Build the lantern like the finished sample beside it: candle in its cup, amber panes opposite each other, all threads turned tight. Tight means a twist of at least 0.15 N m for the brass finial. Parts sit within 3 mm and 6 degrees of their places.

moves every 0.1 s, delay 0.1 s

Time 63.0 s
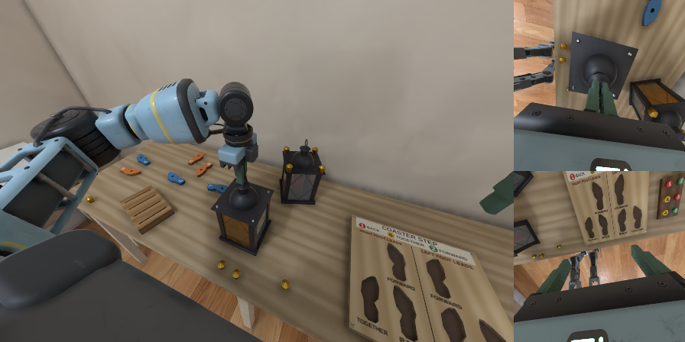C540 R595548282500600501592501461110e612487207 L489585339501600501541499591004e414543324 E523540

hold
hold
L500502500500501500524
hold
L500502500500500500500
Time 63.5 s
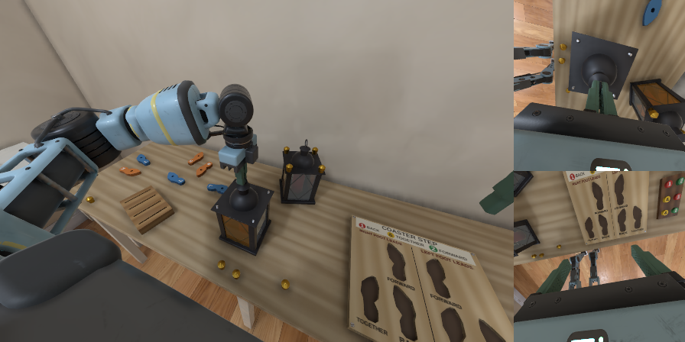C540 R595548282500600501592501461110e612487207 L489585339501600501542499591019e414543324 E523540

hold
L500498500
L499485499
L498472497500497500510
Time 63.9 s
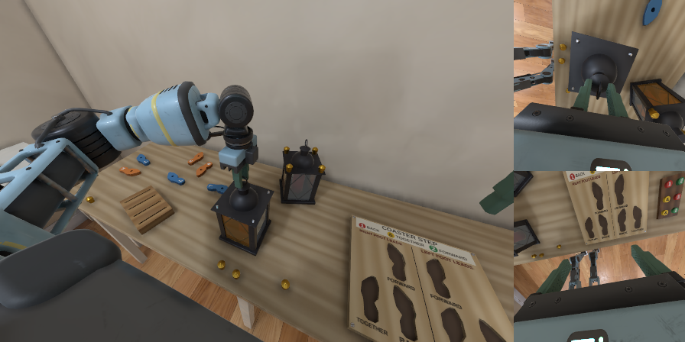C540 R595548282500600500592501461110e612487207 L489583339501600501541499591027e414542324 E523540

L493473485500483500500e493485497
L486483472500468500500e485487494
L483495467500457500500e478488491
L483506467499452500500
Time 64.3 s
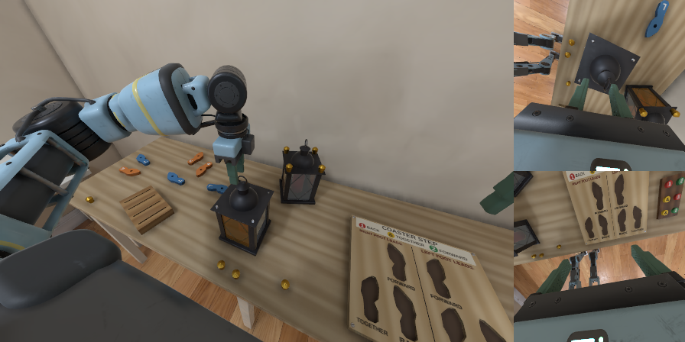C540 R595548282500600501592501461110e612487207 L484575330501600501501499600037e409536322 E523540

L485517470499449500500
L486526474499448501500
L488530478499447501500e487509495
L490533481499447500500e488509495
